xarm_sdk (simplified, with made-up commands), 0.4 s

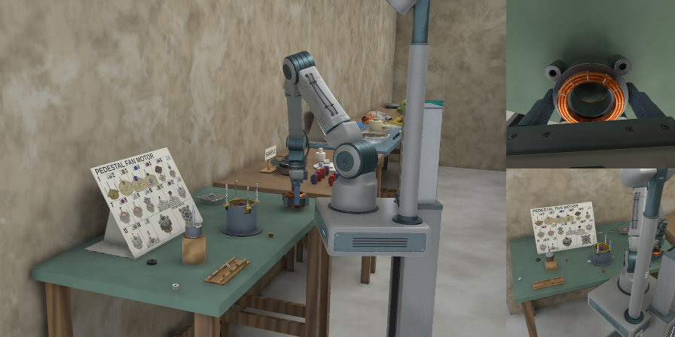R 214 -394 863, 0 -1 -100, 0 -100 1, 96. Base. Camera 417 1822 1450, -2 -98 -21, -100 1 1
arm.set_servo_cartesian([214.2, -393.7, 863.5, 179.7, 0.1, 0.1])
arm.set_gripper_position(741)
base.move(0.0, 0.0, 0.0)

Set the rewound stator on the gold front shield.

arm.set_servo_cartesian([235.4, -364.9, 952.9, 179.6, -0.4, -2.2])
arm.set_gripper_position(663)
base.move(-0.1, 0.0, 0.0)
